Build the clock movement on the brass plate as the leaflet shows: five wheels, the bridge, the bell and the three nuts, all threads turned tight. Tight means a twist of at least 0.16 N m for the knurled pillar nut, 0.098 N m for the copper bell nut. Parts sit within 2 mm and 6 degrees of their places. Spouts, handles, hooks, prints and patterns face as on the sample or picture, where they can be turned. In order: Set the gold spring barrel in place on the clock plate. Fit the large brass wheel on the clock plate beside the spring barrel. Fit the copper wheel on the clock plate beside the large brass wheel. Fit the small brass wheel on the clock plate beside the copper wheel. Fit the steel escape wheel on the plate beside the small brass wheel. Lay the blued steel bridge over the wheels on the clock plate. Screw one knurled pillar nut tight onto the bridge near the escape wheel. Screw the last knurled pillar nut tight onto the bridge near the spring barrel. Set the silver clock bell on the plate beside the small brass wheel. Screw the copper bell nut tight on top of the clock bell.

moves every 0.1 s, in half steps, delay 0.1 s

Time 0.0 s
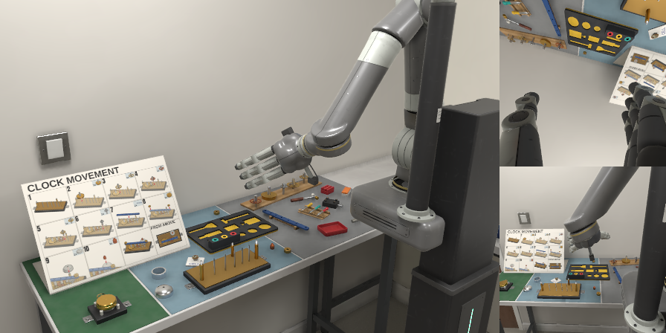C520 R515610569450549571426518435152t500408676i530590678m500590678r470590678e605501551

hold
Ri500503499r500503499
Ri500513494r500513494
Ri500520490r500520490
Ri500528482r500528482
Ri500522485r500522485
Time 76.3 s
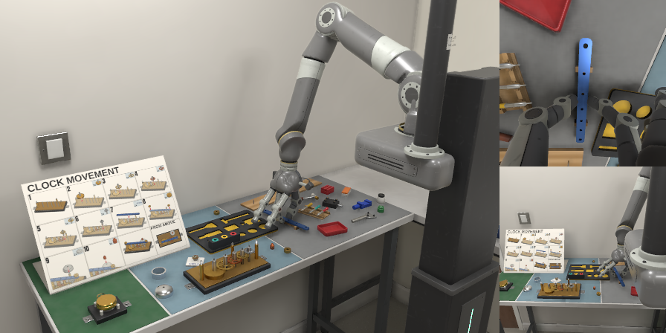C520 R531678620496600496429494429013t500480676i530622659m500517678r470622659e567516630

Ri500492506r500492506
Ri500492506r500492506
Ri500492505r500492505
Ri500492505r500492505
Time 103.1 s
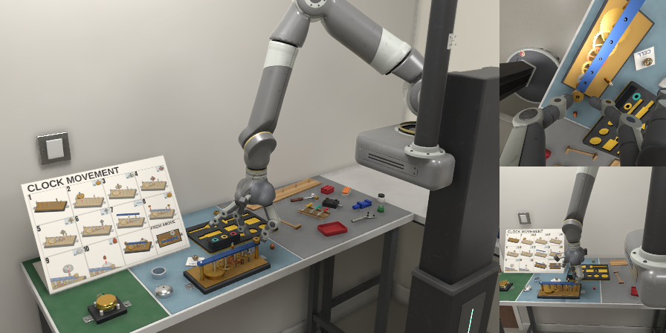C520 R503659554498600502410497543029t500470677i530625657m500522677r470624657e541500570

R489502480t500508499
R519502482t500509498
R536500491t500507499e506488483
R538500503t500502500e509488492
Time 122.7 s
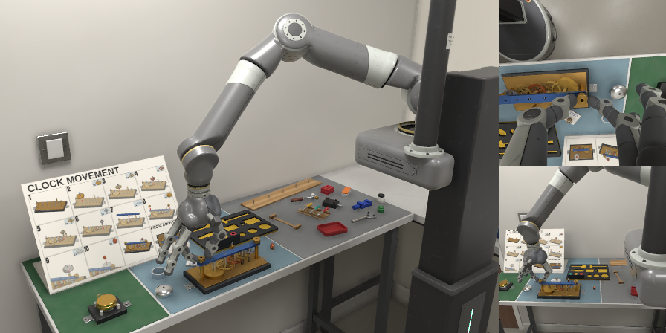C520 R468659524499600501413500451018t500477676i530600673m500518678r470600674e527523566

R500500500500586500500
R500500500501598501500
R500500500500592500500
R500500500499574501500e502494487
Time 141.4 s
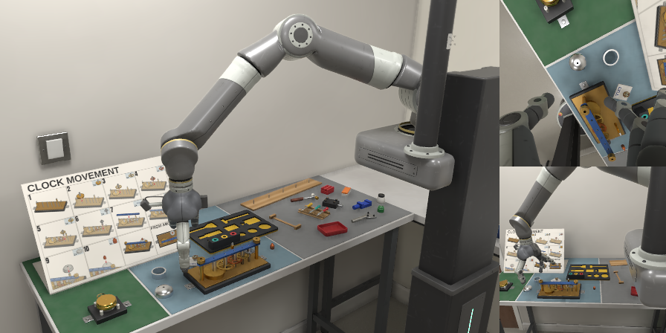C520 R457654521500600501483499599088t500437676i530625657m500548677r470625657e528522548

R483506494500466500500t500510500m500494493
R483508494500466500500t500510500m500496493
R482506492500464500500t500509498m500497494
R485508492500464500500t500511491
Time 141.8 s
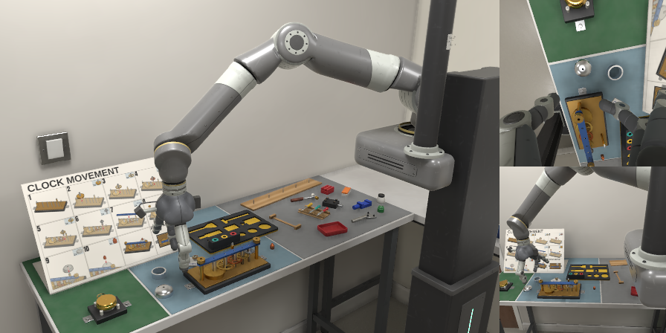C520 R453656519500600501457499590067t500447676i530625657m500538667r470625657e526527550

R483508494500466503500t500512487
R483508494500466503500t500511489m500500499
R483506494500464500500t500509498i500498502m500492497r500497503
R483508494500464500500t500497503i500499500m500501500r500501500
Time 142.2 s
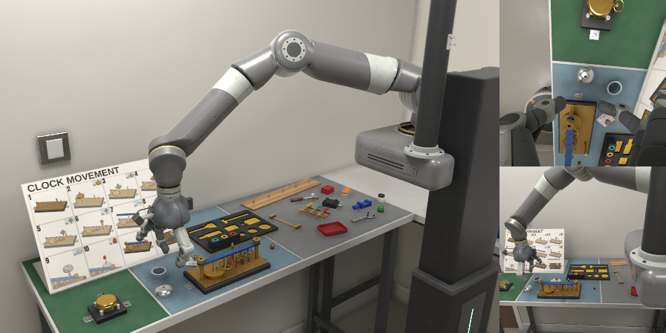C520 R449657518499600501434498575051t500461664i530625657m500535662r470624657e525531550

R483510494500466500500t500499499
R483508494500466500500t500499495i500501499r500501499
R483510494501466501500i500505496
R485512495500466503500i500505496r500501499
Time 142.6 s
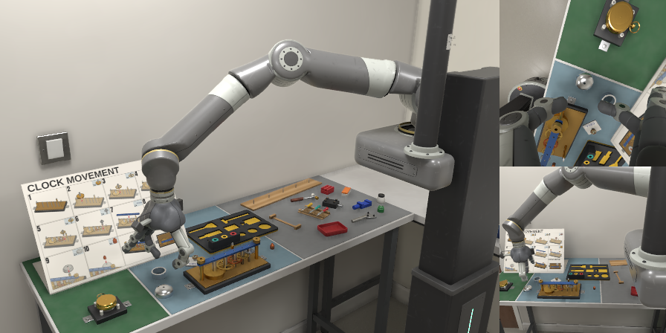C520 R446659517499600501417499555050t500462663i530621661m500536662r470624658e523537549

R487518495499470501500t500500498
R492534497500484500500r500503497
R497552497
R499550499
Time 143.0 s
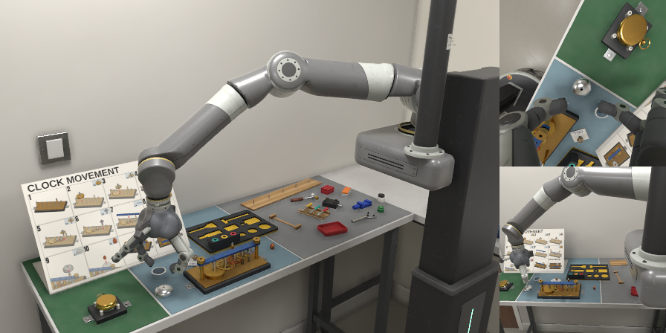C520 R443666516499600501408498540050t500462660i530624658m500536662r470623659e522544549

R500536500
R500516503
R501504501
hold
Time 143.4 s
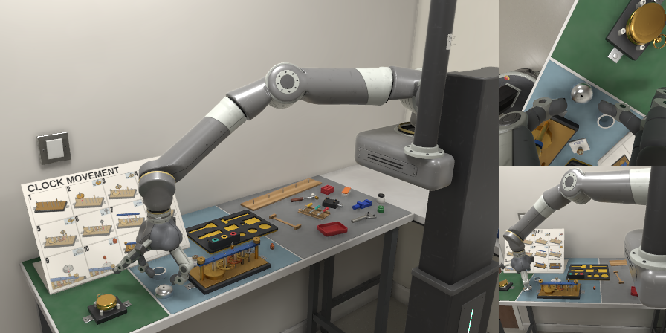C520 R443672516498600501408498540050t500462660i530623658m500536662r470622659e522551547

R500500500
R500502500
R500512500
R500522500
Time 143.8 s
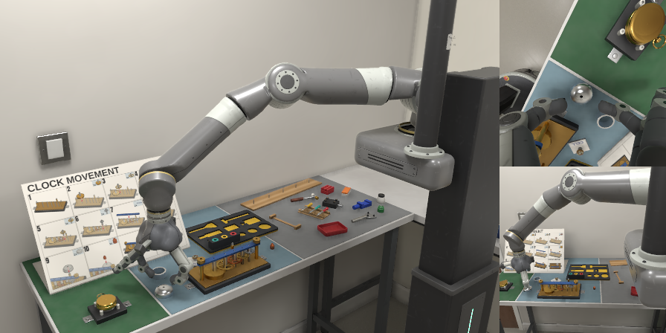C520 R443673516498600501408498540050t500462660i530623658m500536662r470622659e522551547

R501528499500498500500
R501532499
R500526500
R501520501
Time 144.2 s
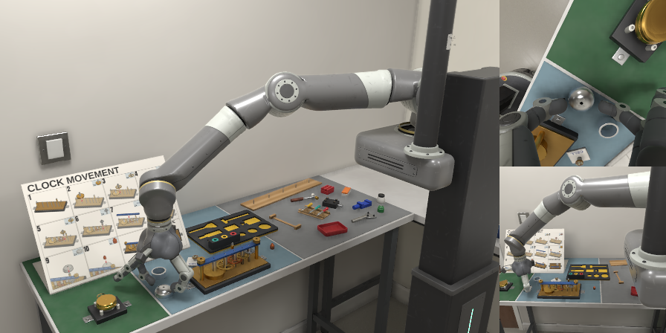C520 R443679515499600501408498539050t500462660i530623658m500536662r470622659e522556546

R500516500
R500516500
R501512499
R500506500
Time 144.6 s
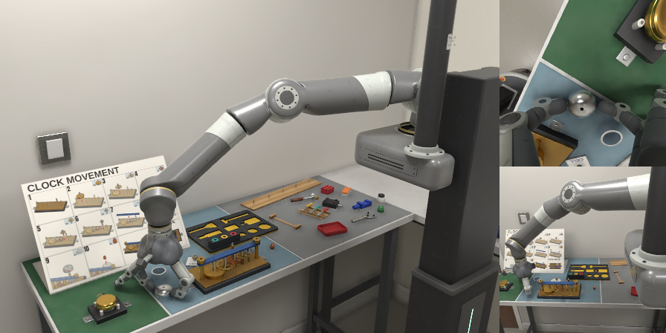C520 R443682515499600501408498539050t500463659i530623658m500536662r470622659e522560545

Rt500504499m500495498r500502498
hold
hold
Rt500498501m500499499
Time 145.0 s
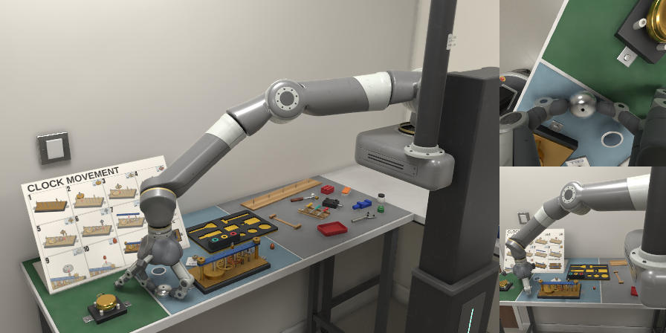C520 R443683515499600501408498539045t500465658i530623658m500533660r470622660e522561545

Rt500500501i500500499m500496499r500502498
Rt500502501i500497502m500493498r500499501
Rt500504500i500493506m500492497r500495504
Ri500493506r500492506
Rt500504498i500494505m500493498r500491506
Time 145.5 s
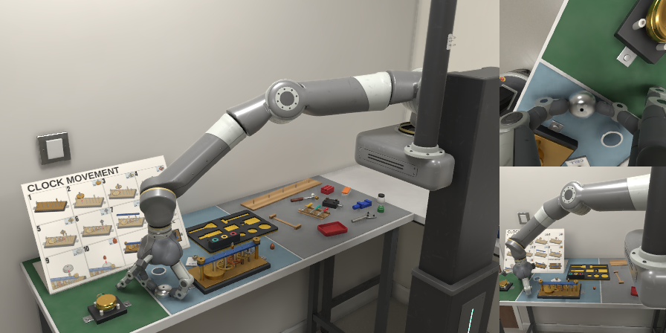C520 R443683515498600501408498539042t500465658i530617664m500531659r470618663e522561545

Rt500502498m500497499r500493505
Ri500497502r500493505
R504500499i500499500
R506488500499500499500r500496503
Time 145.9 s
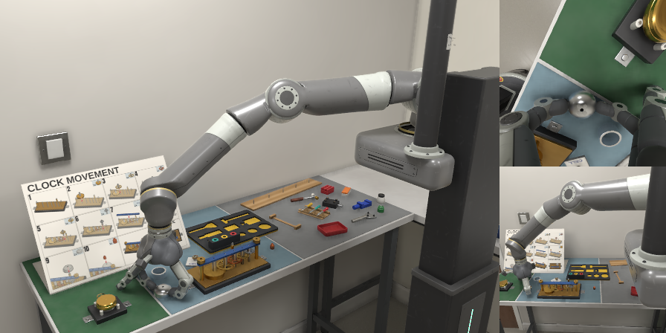C520 R442683516497600501408497539043t500465657i530614666m500531660r470613666e522560545

R506470500
R503444500i500504497r500499500
R501426501499502499500e501440516
R502432511500508500500e502442523
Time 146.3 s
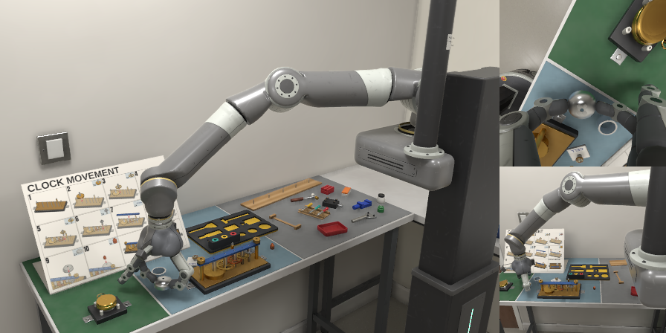C520 R443674515497600501408497539043t500465657i530609670m500531660r470609669e522554547

R508446523501516499500r500498501
R512464533500526497500
R514476539499534499500
R515482543500536500500
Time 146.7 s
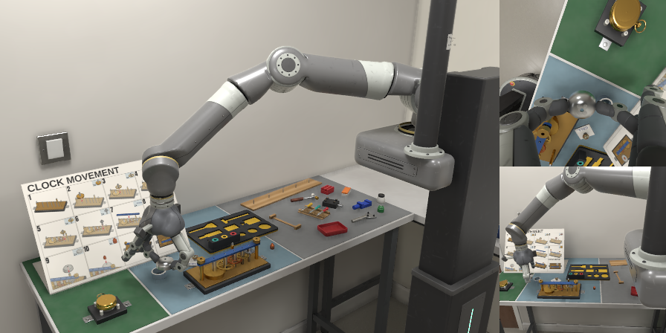C520 R445664521498600501415498553043t500465657i530611668m500531660r470608669e523541551

R515482543500536500500
R518484543501534499500
R524484540500534497500
R524488532499534499500
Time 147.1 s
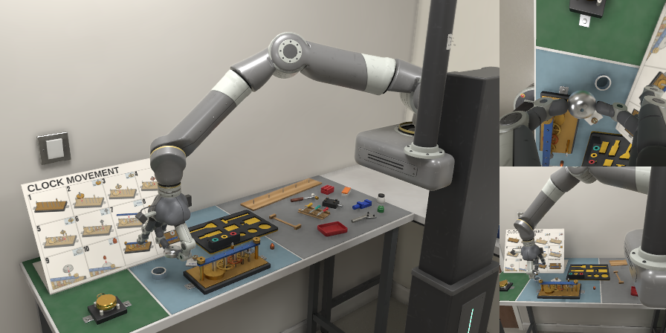C520 R449660530499600502433498574043t500465657i530611668m500531660r470608669e524533556

R525490523500534500500
R528492518500534500500
R532494514501534499500
R535494517501534499500
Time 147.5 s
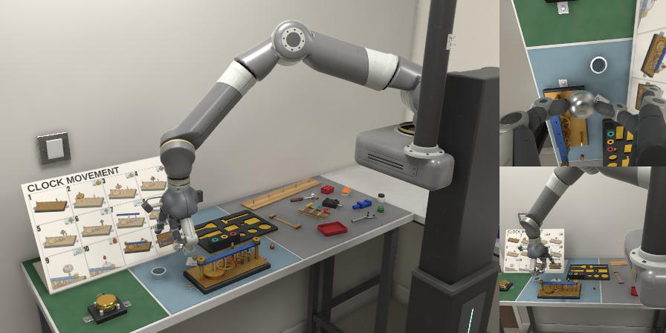C520 R455658535499600502455498589043t500465657i530611668m500531660r470608669e526526559

R536492515500534500500
R538492517500536500500
R536494515500536500500
R533494515500534500500
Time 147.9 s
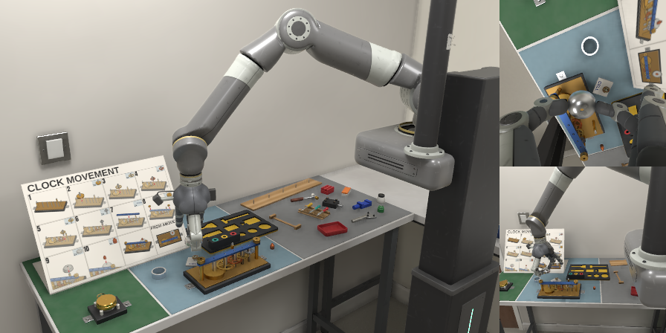C520 R462657539499600502480498598043t500465657i530611668m500531660r470608669e529519559

R535494517501534499500
R535492517501534499500
R536492515499534499500e514474506
R536492515500536500500e512476508
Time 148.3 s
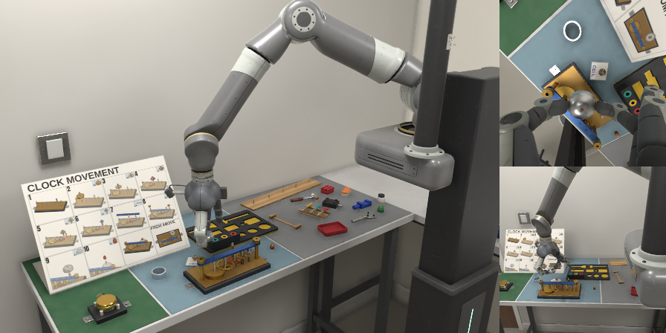C520 R470656542500600502507498600043t500465657i530611668m500531660r470608669e532512558

R536494518500536500500e514476500
R535494517500534500500e513476496
R536494515500534500500
R536494515501536499500
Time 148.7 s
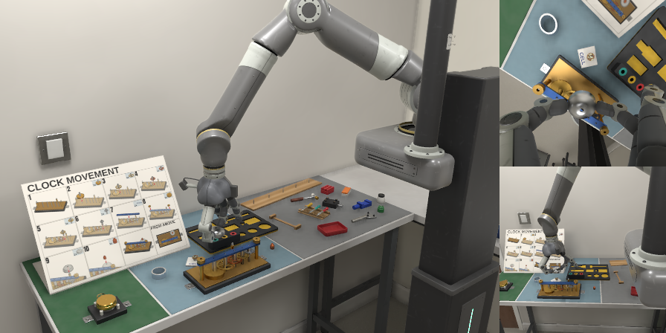C520 R478654546500600502534498594043t500465657i530611668m500531660r470608669e535507558

R535494517500536497500
R535492517499534499500
R533494515500534500500
R531496512500534500500
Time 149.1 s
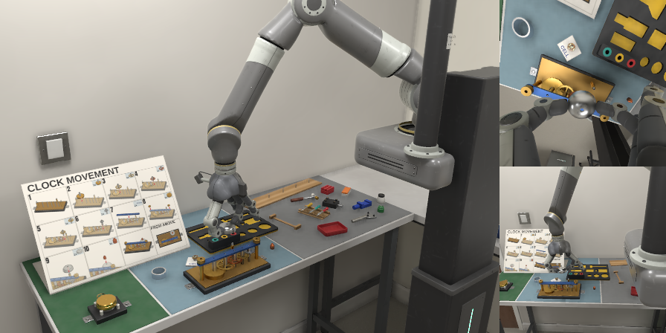C520 R485653549501600501558498582043t500465657i530611668m500531660r470608669e538502557

R525502509500532500500
R519520509501522499500
R517538509501510499500
R510542505
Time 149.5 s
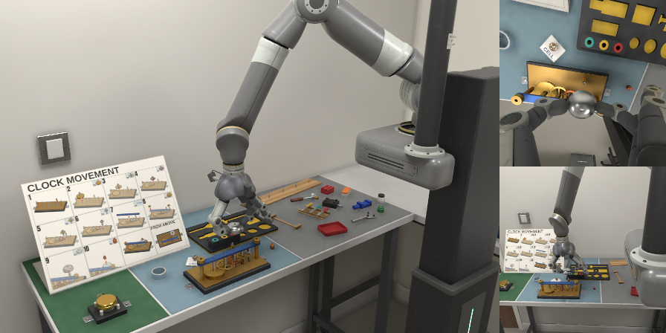C520 R491656552502600502573497568043t500465657i530611668m500531660r470608669e539500556

R504534502
R501518499
R500504500
hold
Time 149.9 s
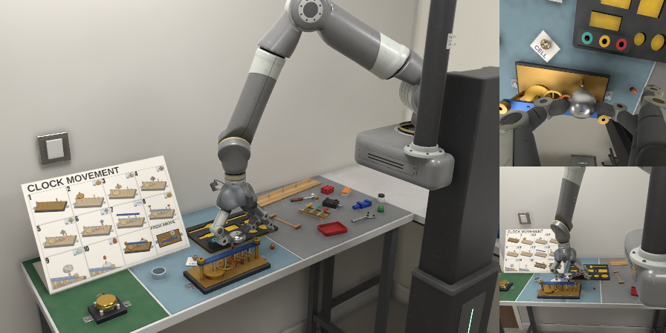C520 R491662552502600502573497568043t500465657i530611668m500531660r470608669e536505555

hold
R496508507
R490516512500500503500
R485520516
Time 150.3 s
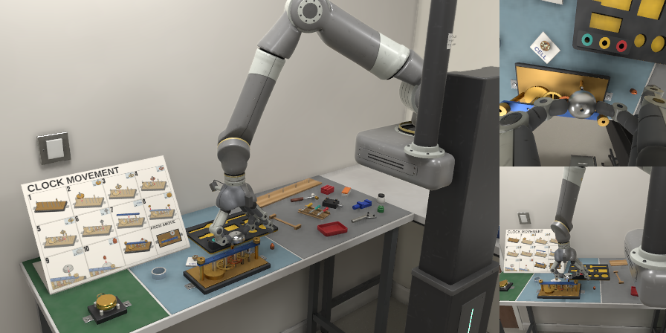C520 R491663553502600502573497568043t500465657i530611668m500531660r470608669e536506556

R485520516501500501500
R491522511
R494522505
R500520503
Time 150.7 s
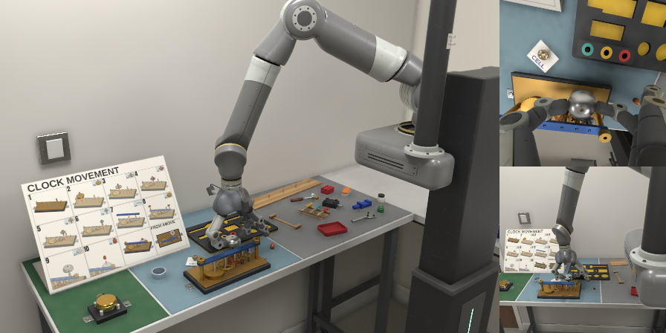C520 R488668556501600502573498568043t500465657i530611668m500531660r470608669e533510557

R500518500
R500514500
R500510500
R500508500
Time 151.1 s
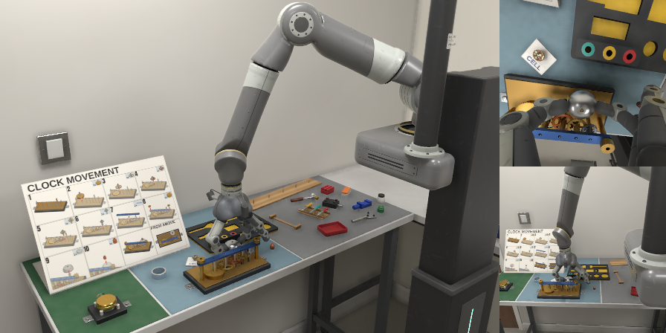C520 R488671556501600502573498568043t500465657i530611668m500531660r470608669e531514557

R501508499
R501508499
R500508500
hold
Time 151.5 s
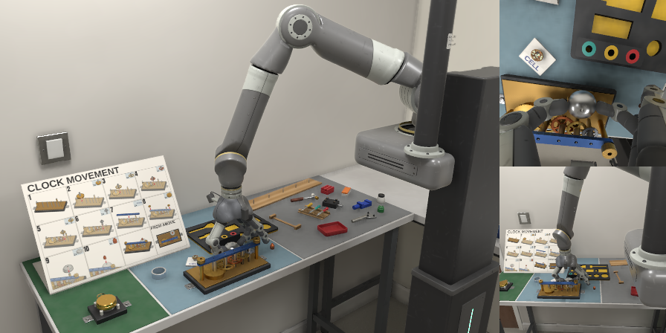C520 R488673556501600502573498568043t500465657i530611668m500531660r470608669e531515556

hold
Rt500505499m500494499r500499501
Ri500502499m500493499r500496502
Rt500504499i500501499m500495499
Rt500501500m500498500r500499500
Rt500499500i500499500m500501500r500503498
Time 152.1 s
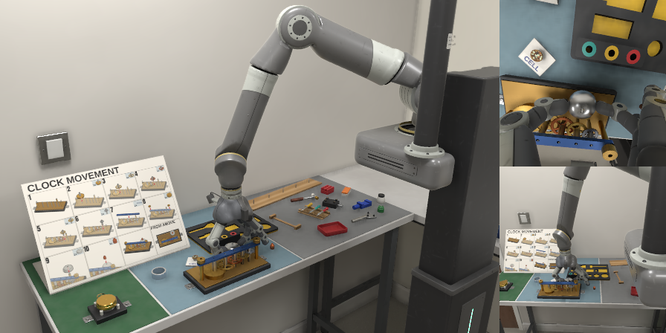C520 R488673556501600502573498568042t500465657i530612668m500531660r470604671e530515556

Rt500497500m500502500
Rt500497500m500502499
Ri500501500
R500498500
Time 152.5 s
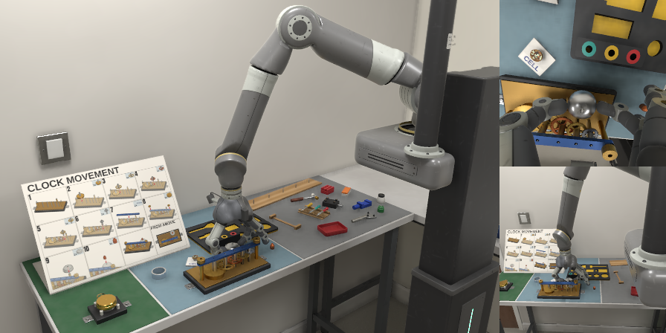C520 R488674556501600502573498568047t500463657i530611668m500533660r470607670e530515556

R500486500i500502499m500501500r500504498
R501470501t500505501i500512490m500497501r500518487
R504448502t500513501m500489501e522460509
R510436507500502500500e531448512
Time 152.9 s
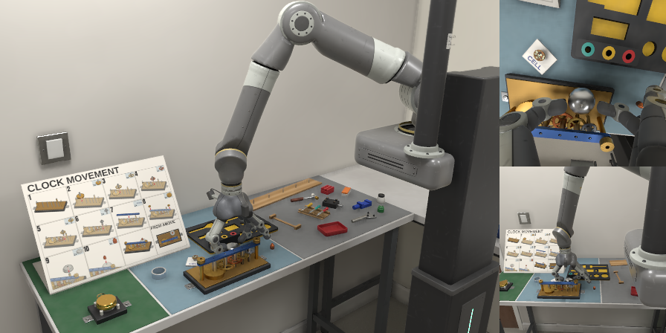C520 R488669556501600502573498568045t500464658i530616665m500532660r470617664e532513556

R537454525500512500500t500506500m500495500e529452517
R564480542499520499500t500503500i500504496m500496500
R579498549499524499500t500502500
R580508554499524499500
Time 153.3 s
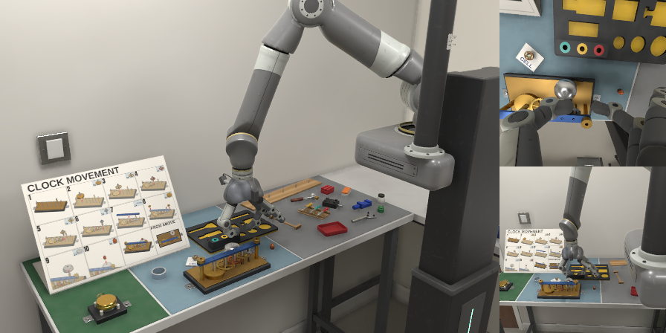C520 R498661562501600502580498560027t500473658i530621660m500524660r470625657e538503560

R580518551499524499500t500499499
R575522548500522500500t500501498i500503497m500496498r500498502
R560530537500518500500t500502500i500504496m500499500r500499500
R542538527499512499500t500502500i500504496m500497499r500499501
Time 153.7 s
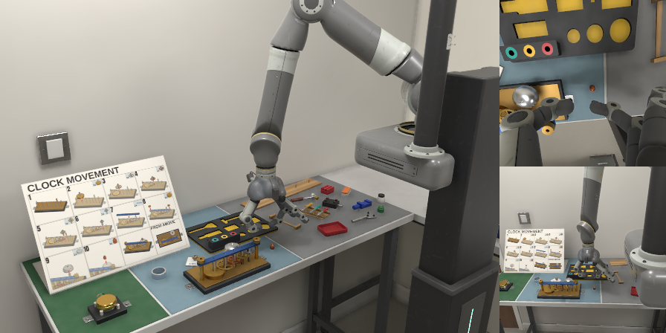C520 R514665573501600501589499545023t500474657i530620661m500521660r470624657e540500567

R521536513i500503497m500501501r500501499
R507528504t500501500
R501516499i500503497
Ri500506494m500501500
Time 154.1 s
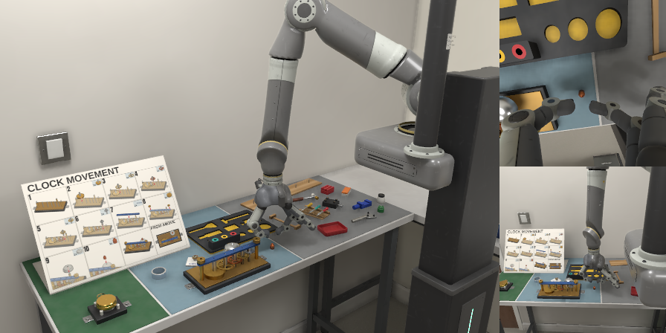C520 R519672575502600500591498542022t500475658i530618663m500521660r470624657e537506572

Rm500501500
hold
hold
R500510500
R500522500
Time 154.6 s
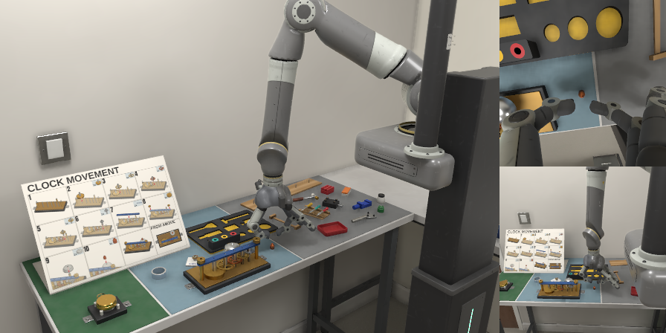C520 R518673575502600500591498542022t500476658i530619662m500522660r470625657e536506571

R500530500
R501532501
R501526501
R499520501
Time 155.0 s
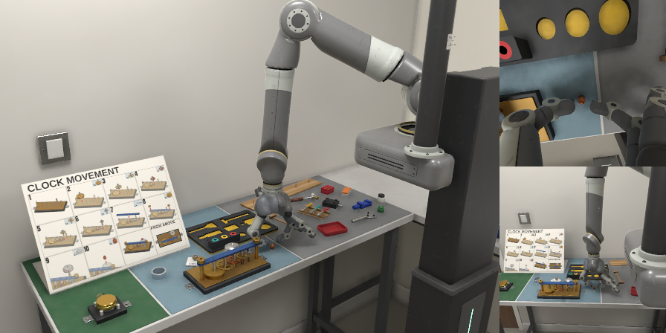C520 R519679575502600500591498542022t500476658i530619662m500522660r470625657e533512572

R500518500
R501514499
R500510500
R501506501
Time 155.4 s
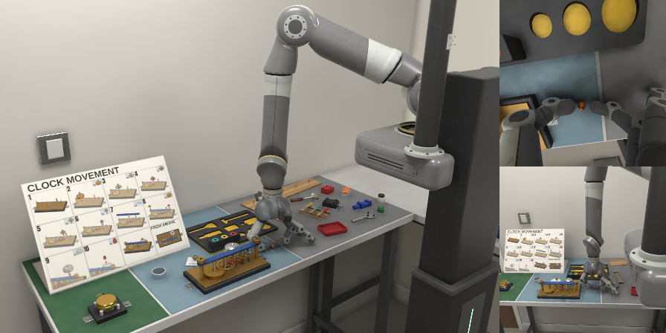C520 R518683575502600500591498542022t500476658i530619662m500522660r470625657e532515572

hold
hold
Rt500504500m500496500
Rt500505500m500495500
Rm500495500
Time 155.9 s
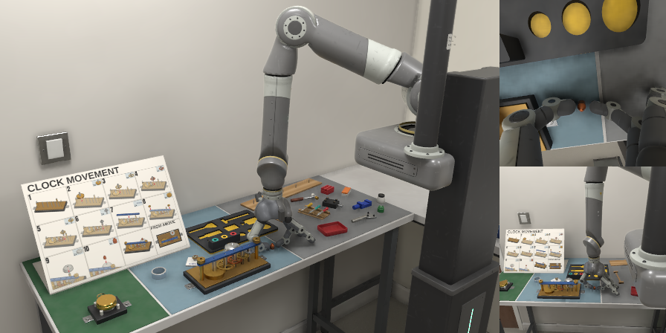C520 R519683575502600500591498542019t500477657i530619662m500520660r470625657e531516572

Rt500504501m500495500
Rm500495500
Rt500499500m500498500
R500502500t500499499i500505496m500498498r500498502
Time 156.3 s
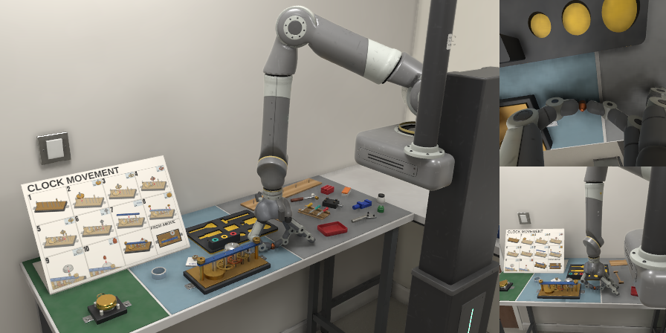C520 R519683575502600500591498542011t500481658i530619662m500516661r470625657e531516572

Rt500500498i500501499m500497497r500493506
Rt500502499i500498501m500496498
Ri500496503r500492506
Ri500496503r500492506
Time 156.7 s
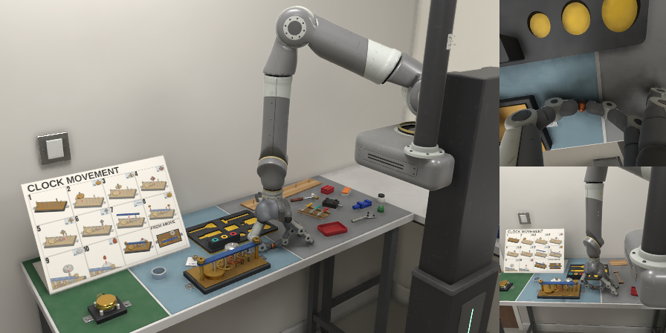C520 R519683576502600500591498542011t500480657i530618663m500514659r470619662e531516572

Rr500492506
R496502498501500501500r500492505
R496502498r500492505
hold
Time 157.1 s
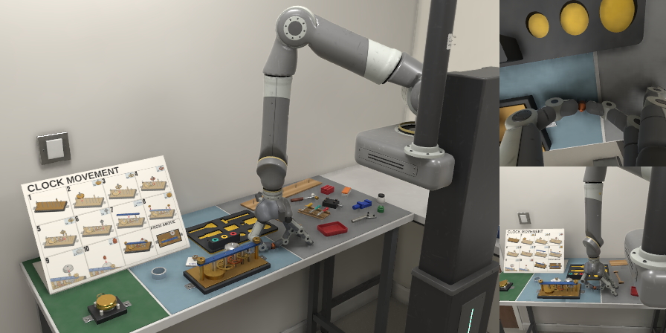C520 R519683576503600502591497542010t500481657i530615665m500514660r470615665e531516571

R496498498i500499501r500492505
R496486498
R496470498
R494452500499498501500t500503499r500496503
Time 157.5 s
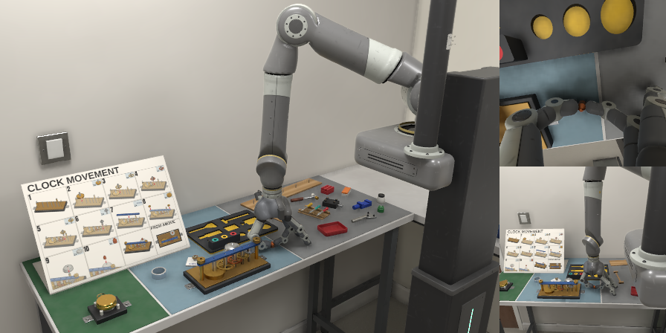C520 R518681575502600502591497542010t500481657i530613667m500514659r470608669e532515570

R486442500499492501500
R468452497500480500500
R454468494500470500500e513482505
R442476494500464500500e507492510
